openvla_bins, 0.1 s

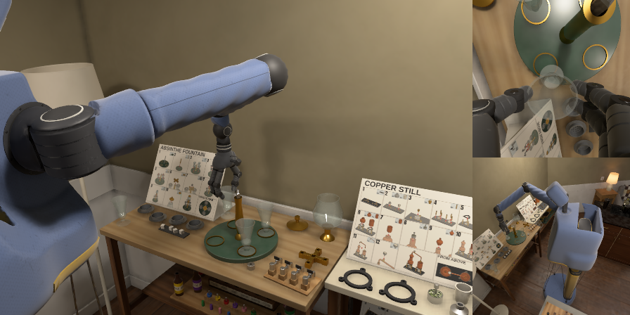R -39 137 1665, 5 94 35, -72 28 -64, 57, tips 0 -40 176, 15 39 178, -15 40 178. Base. Camera 891, -6 -93 -35

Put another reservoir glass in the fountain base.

134 132 129 128 128 128 71 128 128 128 128 128 128 128 128 128 128 128 128
